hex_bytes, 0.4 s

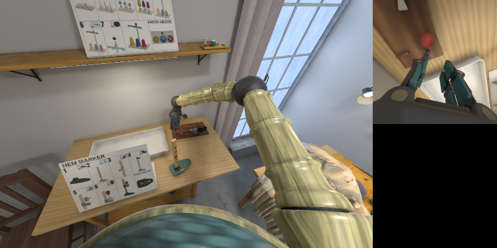R -94 691 723, -14 99 -2, -43 -7 -90, 37. Camera 818, 0 67 74, 100 0 0

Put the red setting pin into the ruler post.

7116DD87D8F893F9D2AC7
